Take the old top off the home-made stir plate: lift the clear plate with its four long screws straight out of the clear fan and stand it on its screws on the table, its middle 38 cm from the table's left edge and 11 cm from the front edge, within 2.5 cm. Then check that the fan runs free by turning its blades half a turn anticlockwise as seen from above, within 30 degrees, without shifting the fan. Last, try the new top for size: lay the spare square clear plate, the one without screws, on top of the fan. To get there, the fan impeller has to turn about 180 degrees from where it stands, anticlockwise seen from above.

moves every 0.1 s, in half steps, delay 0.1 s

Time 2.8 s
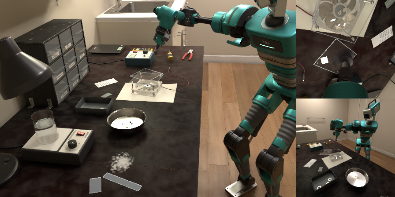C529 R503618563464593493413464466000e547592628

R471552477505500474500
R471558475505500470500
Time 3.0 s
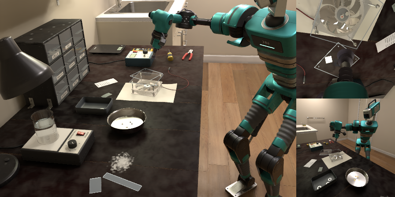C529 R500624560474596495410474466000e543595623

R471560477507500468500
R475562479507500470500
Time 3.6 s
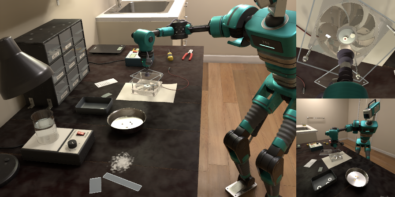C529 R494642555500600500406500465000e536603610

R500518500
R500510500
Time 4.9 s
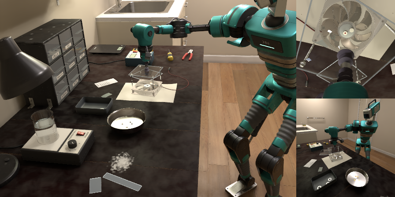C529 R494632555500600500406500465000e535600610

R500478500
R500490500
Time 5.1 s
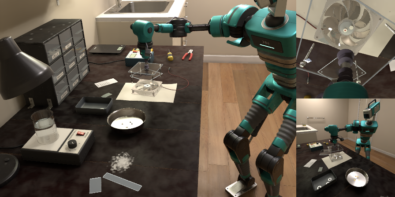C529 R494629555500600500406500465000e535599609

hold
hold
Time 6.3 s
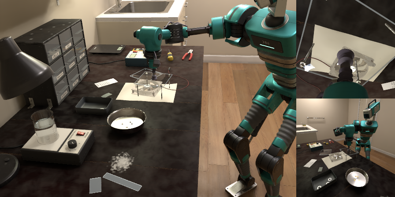C529 R503627512500600500406500465000e527598576

R524500395
R524500395
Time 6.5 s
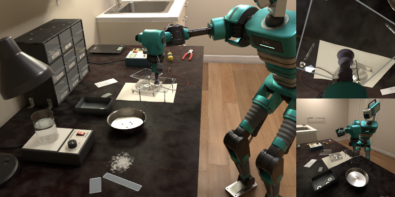C529 R506627501500600500406500465000e528598565

R524500397
R524500397
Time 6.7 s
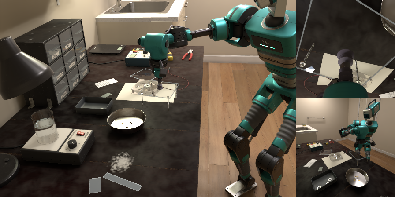C529 R509627489500600500406500465000e530596554

R524502397
R523510399
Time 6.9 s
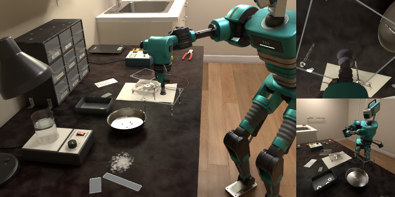C529 R512628478500600501406500465000e535594543

R519534417
R514560438
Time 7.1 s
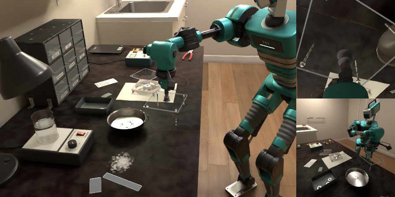C529 R514631468500600501406500465000e541593532

R505564468
R500554490
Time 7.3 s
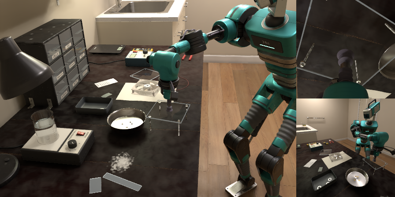C529 R515638464500600500406500465000e545595527

R500538500
R500522502
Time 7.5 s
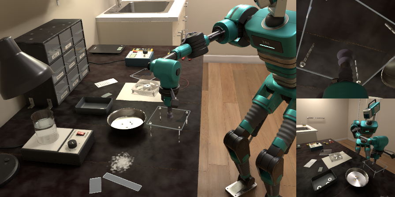C529 R515642464500600500406500465000e545597527

hold
R498504500
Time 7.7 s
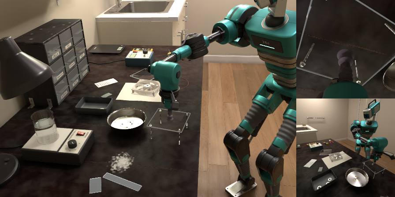C529 R515643464500600500406500465000e545597527

hold
hold
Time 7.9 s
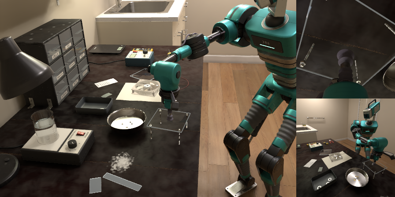C529 R515643464500600500406500465000e545597527

R498504502500500500530
hold
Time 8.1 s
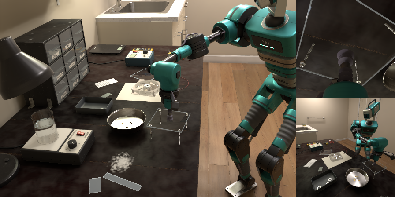C529 R515643464500600500406500465000e545597527

R498502500
hold
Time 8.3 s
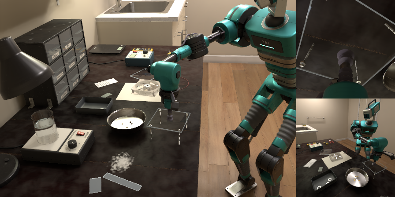C529 R515643464500600500406500465040e545597527

hold
R500500502
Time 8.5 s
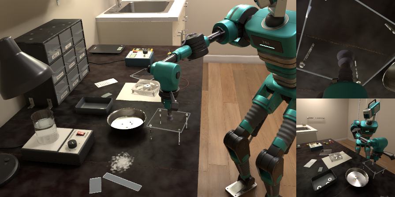C529 R515643464500600500406500465040e545597527

hold
R500500500
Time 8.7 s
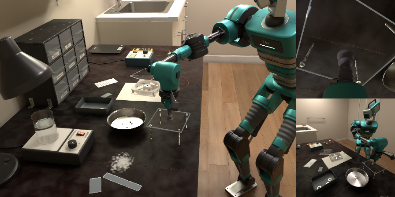C529 R515643464500600500406500465040e545597527

R500496500
R500480500
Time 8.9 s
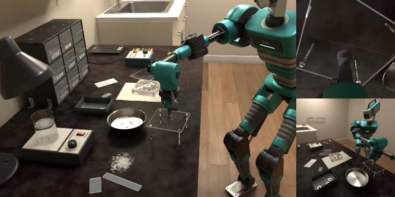C529 R515643464500600500406500465040e545597527

R498464506
R495452532500500504500
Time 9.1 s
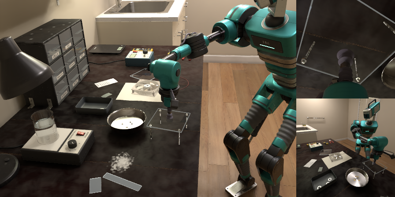C529 R515639464500600500406500465040e544595528

R492450564498500508500
R487468592498500510500
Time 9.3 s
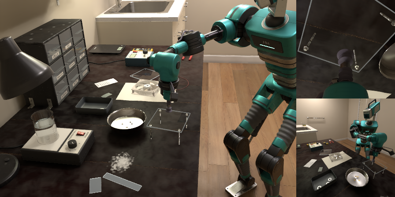C529 R514633471496600499406496465040e538596537

R486488606498500512500
R486500610500500512500
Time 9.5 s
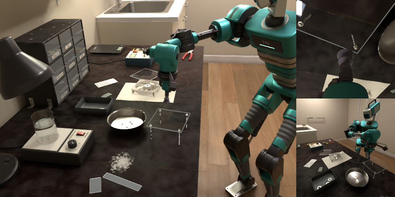C529 R512632482492600498407491465040e532598551

R486502612500500512500
R484504610498500514500
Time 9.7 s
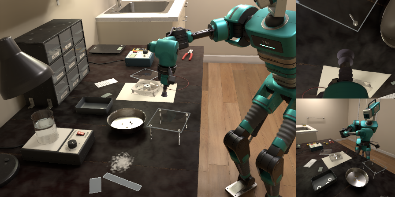C529 R511632494487599497407487465040e528599564

R484502610498500514500
R484502610500500512500
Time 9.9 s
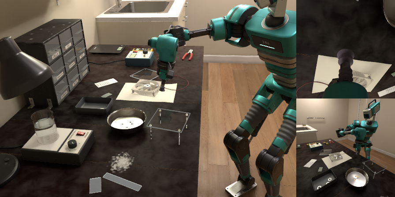C529 R509632506481598496408481465040e527600576

R484502610500500514500
R484504610498500514500
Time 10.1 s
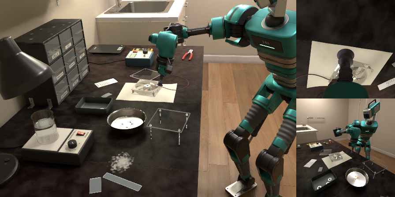C529 R507632518476597495409475465040e529600589

R486502608498500512500
R486502608498500512500
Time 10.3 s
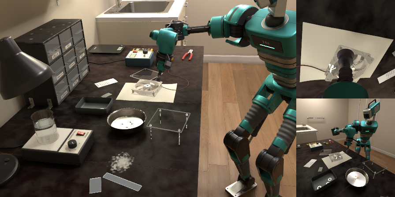C529 R505633530471595494411471466040e532599601

R484502608498500512500
R484502606500500512500
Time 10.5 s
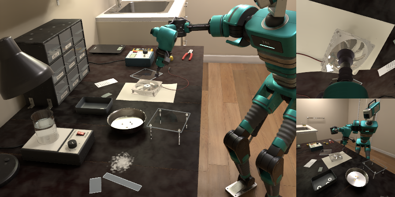C529 R504633542466594493412466466040e537598613

R487500598500500510500
R489500574500500508500
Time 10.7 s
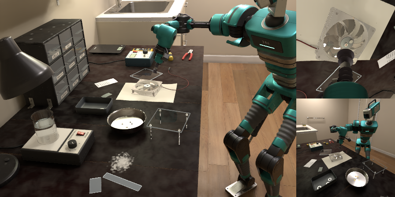C529 R502633553462592492414462466040e543595622

R492500550
R497500524500500502500
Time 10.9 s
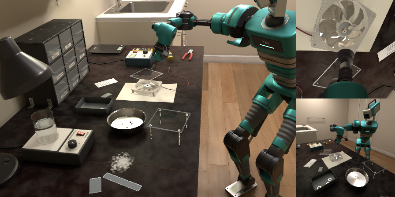C529 R501633559461592492415461466040e547594627

hold
hold
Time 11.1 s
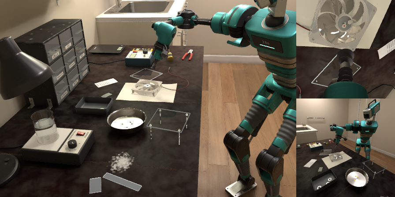C529 R501633560460591492415460466040e547593628

hold
hold
R492510496500500492500
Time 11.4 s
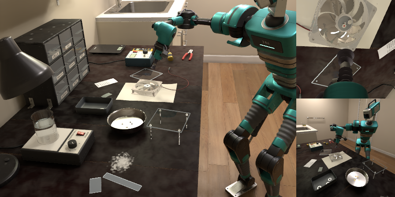C529 R501633560460591492415460466040e547593628

R484522491503500484500
R478534485505500476500
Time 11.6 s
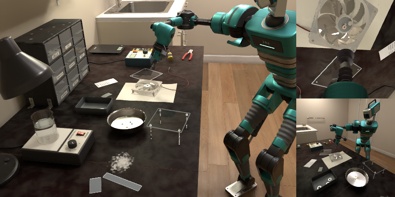C529 R499635559466594493413465466040e545595625

R475540483507500468500
R475544483507500464500
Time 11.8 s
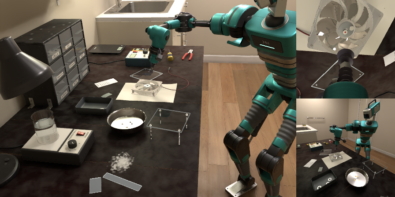C529 R497639557477597496409477465040e541598620

R478548485507500464500e468518447
R486548490505500472500
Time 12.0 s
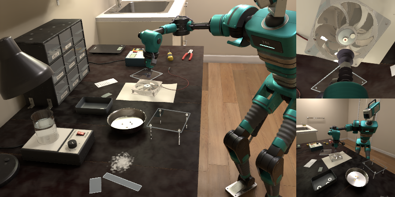C529 R494645555491600498407491465040e538600614

R492544494503500480500
R496538498502500490500
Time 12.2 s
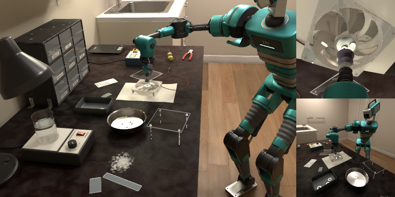C529 R493651554500600500406500465040e536602611

R498524500502498498500
R500512500500484500500
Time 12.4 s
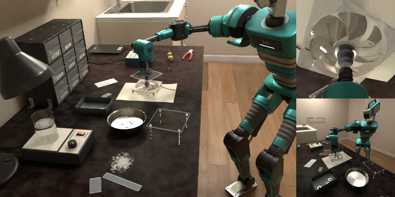C529 R493653554500600500407500464040e536603610

R500504500500466500500
R500502500500444500500
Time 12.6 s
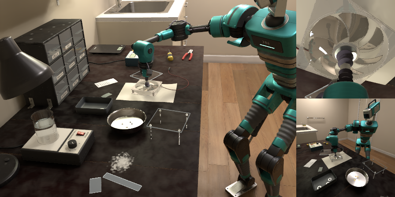C529 R493653554500600500412500453040e536603610

R500500500500426500500
R500500500500414500500
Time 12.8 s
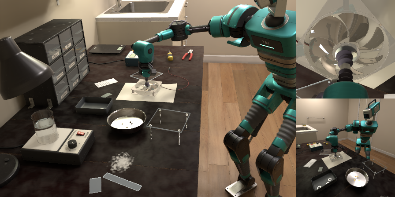C529 R493653554500600500428501431040e536603610

R500500500500404500500
R500502500500400500500
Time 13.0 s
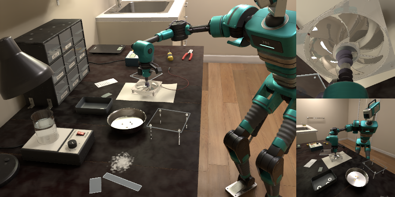C529 R493653554500600500457501410040e536603609

R500502500498400500500
R500500500498400500500
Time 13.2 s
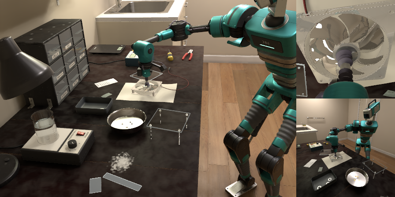C529 R493653554500600500503500400040e536603610

R500500500500400500500
R500500500500400502500
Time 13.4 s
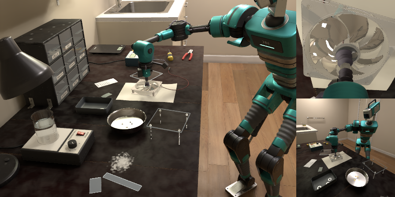C529 R493653554500600500531500405040e536603610

R500502500500400500500e500492502
R500502500500402500500
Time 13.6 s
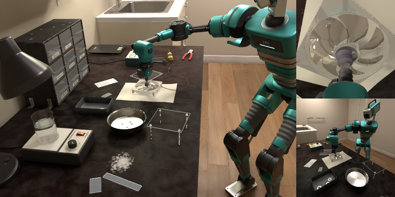C529 R493653554500600500564500423040e536602610

R500500500500402500500
R500500500500400500500
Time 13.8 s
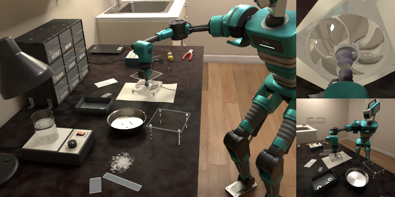C529 R493653554500600500588500452040e536602610

R500502500500402500500
R500502500500408500500
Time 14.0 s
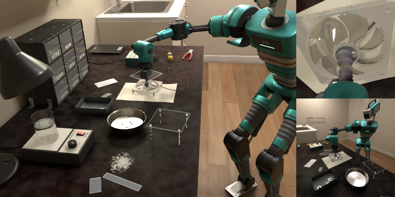C529 R493653554500600500599500487040e536602610

R500500500500420500500
R500500500500440500500
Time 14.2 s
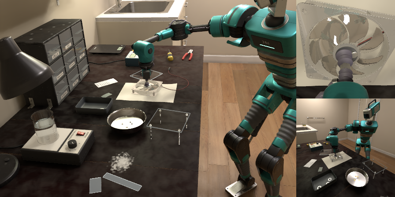C529 R493653554500600500598500518040e536602610

R500502500500462500500
R500502500500482500500
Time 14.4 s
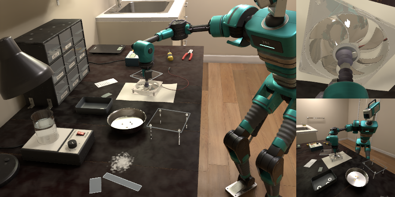C529 R493653554500600500594500533040e536602610

R500500500500494500500
hold
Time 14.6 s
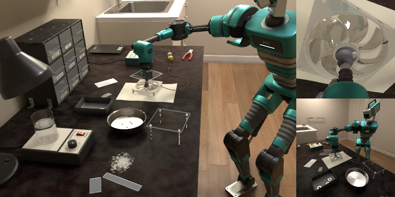C529 R493653554500600500593500536040e536602610

hold
R500488502
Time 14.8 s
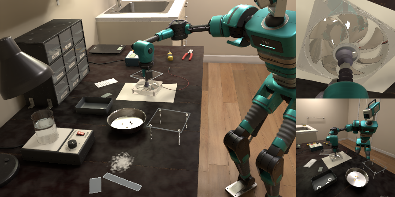C529 R493653554500600500593500536040e536602610

R500470504500500502500
R505452520502500510500
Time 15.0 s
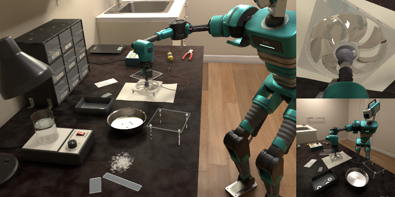C529 R493650555500600500593500536040e536601610

R511442542503500516500
R516452565505500522500
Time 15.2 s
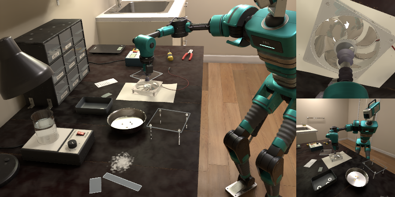C529 R494643559493600501593506536040e538598615

R519468583507500526500
R521476591507500528500
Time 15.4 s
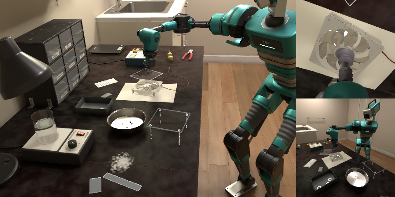C529 R496640568483598504592515536040e544595624

R523480593507502528500
R523484587505500524500
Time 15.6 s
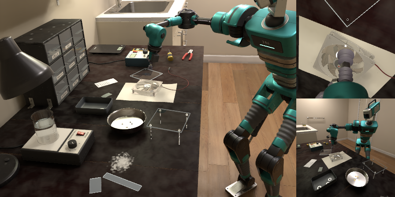C529 R499638578472596506590524536040e552591632

R519486579505500520500
R514490561503500516500
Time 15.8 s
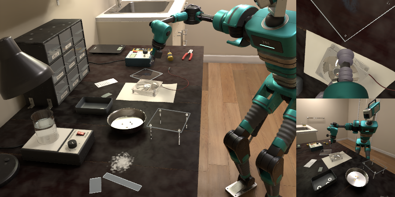C529 R501636587464593508588531537040e560587639

R509494540502500510500
R503496520
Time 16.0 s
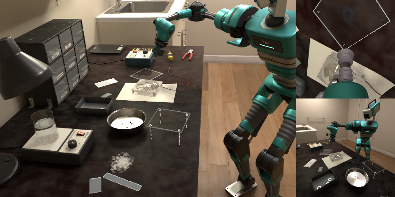C529 R502635592460591508586534537040e565585641

hold
R500500500
